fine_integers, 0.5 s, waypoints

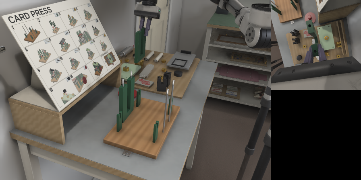R 729 14 219, 1 36 -93, 100 -1 1, 16. Base. Camera 357 1095 550, 30 -82 -48, -93 -37 4
72905,1382,21930,-20362,-20120,-3902,1588,0,0,0

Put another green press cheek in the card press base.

62075,17284,27042,-20299,-20031,-3874,9,-7,-6,-1
